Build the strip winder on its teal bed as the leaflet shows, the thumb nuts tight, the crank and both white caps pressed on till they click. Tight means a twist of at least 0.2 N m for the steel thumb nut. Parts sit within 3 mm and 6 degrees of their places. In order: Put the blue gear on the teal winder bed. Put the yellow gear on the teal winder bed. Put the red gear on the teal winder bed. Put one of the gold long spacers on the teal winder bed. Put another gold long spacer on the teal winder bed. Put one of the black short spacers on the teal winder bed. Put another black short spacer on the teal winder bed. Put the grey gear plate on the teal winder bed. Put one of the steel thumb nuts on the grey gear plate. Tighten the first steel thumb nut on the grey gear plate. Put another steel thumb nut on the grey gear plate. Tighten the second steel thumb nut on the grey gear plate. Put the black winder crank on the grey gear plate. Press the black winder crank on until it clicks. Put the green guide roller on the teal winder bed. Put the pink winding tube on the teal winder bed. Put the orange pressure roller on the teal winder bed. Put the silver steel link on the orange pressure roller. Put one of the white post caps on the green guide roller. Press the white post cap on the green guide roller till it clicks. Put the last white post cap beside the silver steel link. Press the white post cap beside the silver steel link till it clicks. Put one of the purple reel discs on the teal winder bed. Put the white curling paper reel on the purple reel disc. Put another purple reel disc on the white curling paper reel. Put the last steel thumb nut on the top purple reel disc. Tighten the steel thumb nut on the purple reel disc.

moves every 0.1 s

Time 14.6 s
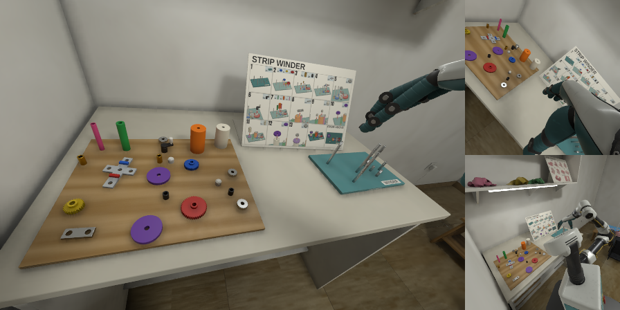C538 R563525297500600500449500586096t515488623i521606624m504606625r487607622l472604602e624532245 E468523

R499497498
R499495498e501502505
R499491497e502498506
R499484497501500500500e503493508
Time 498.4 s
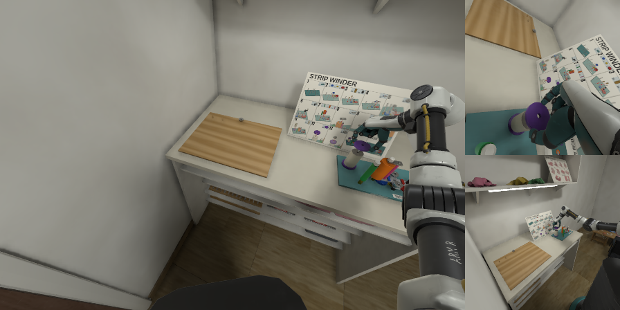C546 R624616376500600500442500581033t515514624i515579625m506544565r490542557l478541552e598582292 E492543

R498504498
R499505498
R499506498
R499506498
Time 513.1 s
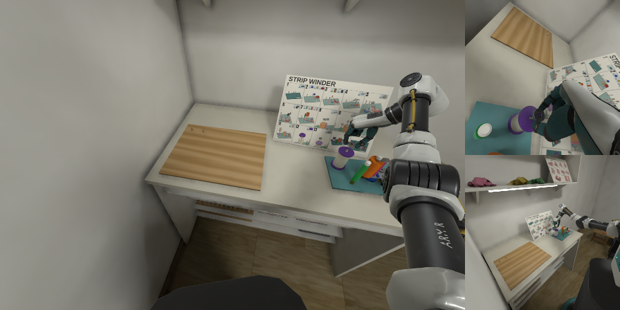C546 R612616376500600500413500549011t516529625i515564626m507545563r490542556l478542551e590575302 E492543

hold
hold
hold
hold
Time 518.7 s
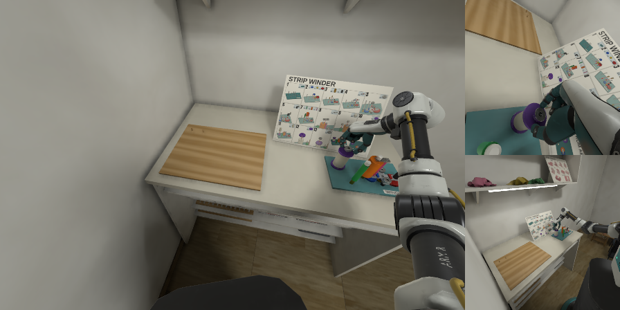C546 R612620375500600500426500568020t515522624i515572626m506543574r490540566l479539560e597588290 E492543

R497497498500482500500
hold
hold
hold
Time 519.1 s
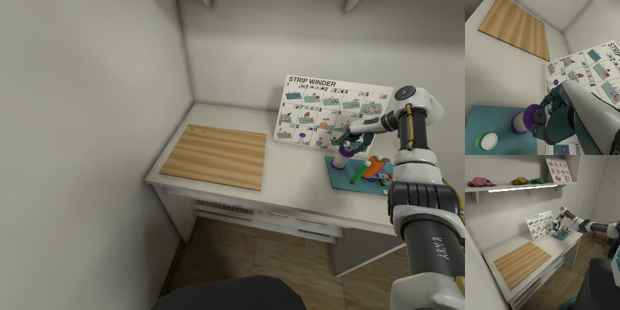C546 R612620375500600500420500560020t515522624i515572626m506543574r490540566l479539560e594584295 E492543

hold
Rt500505500i500494500
hold
Rt500505500i500494500
Rt500504500i500493500
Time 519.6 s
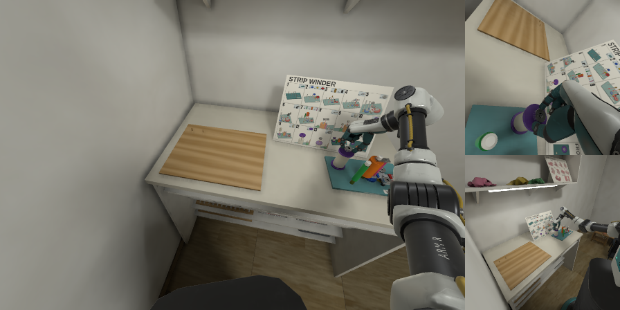C546 R612620375500600500420500560013t515527624i515567626m506543574r490540566l479539560e594584295 E492543

Rt500504500i500493500
Rt500501500i500496499
Rt500507498i501491497m500501499r500500499l500500499
Rt501514496i502485495m501500497r500500497l501500497
R500498498500506500500t502518495i503482494
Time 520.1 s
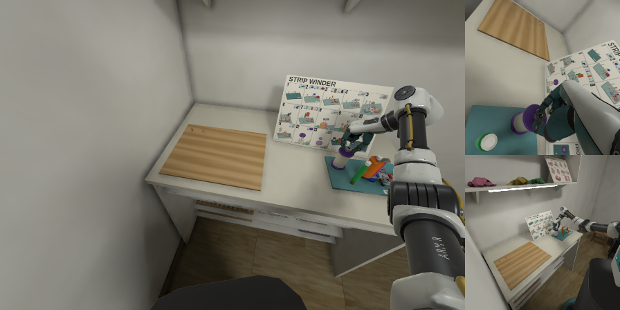C546 R612620375500600500420500560011t515529624i515564626m506544573r490540565l479539559e594584295 E492543

R500498498500519500500m500500497r500500497
R500499498500531500500i503481494m500500497r500500497l501500497
R499499498500537500500t501517495m500500497
R499499498500541500500m500500497r500500497
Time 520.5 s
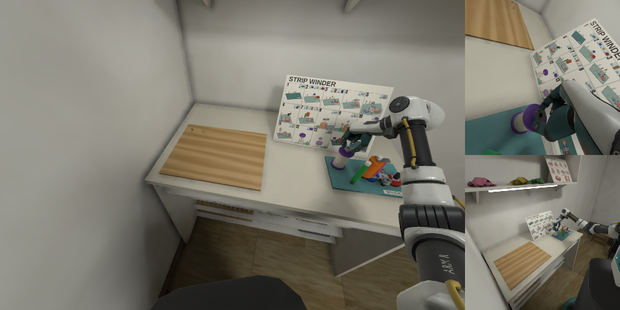C546 R612620375500600499447501585010t515530624i515564626m507543569r490540561l479539555e600592284 E492543

R499499499501544500500m500500497r500500497l500500498
R499499499501547500500
R499499499500548500500m500500497r500501498l500501498
R499499499500551500500
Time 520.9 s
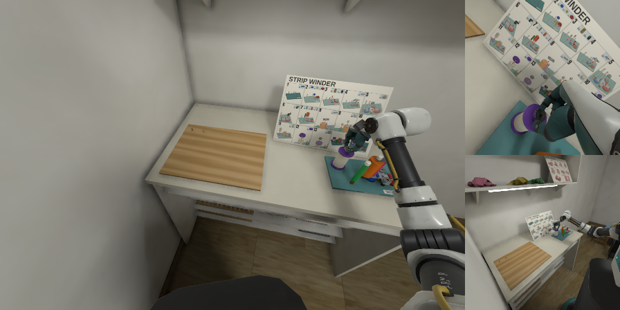C546 R612620376500600500510500599010t515530624i515564626m507544566r491540558l479539553e599600277 E492543

R500499499500554499500
R500499498499557499500t502517495m500501498r499501499l500501499
R499499498499557499500
R499499498499557499500
